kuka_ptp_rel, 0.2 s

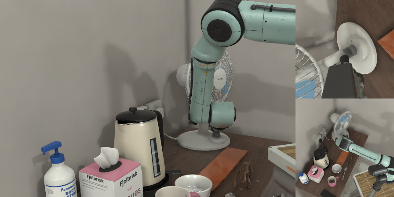R joints -51 76 -30 88 65 -22 77, 900 121 64, 80 -21 -56, -58 -3 -82, 40. Camera -176 575 454, 96 -17 -22, -19 -98 -5

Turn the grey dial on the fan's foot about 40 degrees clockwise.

; hold
